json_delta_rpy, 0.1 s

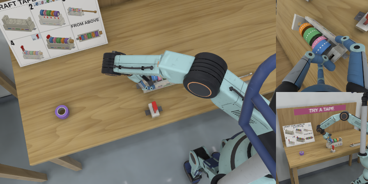R 414 310 97, 1 -63 -77, 0 77 -63, 68, tips 0 23 99, 48 20 147, -48 20 147. Base. Camera -21 514 1189, 32 -11 -94, -29 -96 1

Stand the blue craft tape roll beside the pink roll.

{"arm": {"position": {"x": 0.2, "y": -5.4, "z": 3.4}, "rotation": {"roll": -0.3, "pitch": 0.6, "yaw": 0.0}, "grip": 0.50, "thumb": {"thumb_x": 0.0, "thumb_y": 1.0, "thumb_z": 1.5}, "index": {"index_x": -1.0, "index_y": 2.0, "index_z": 0.0}, "middle": {"middle_x": 1.0, "middle_y": 2.0, "middle_z": 0.0}}}
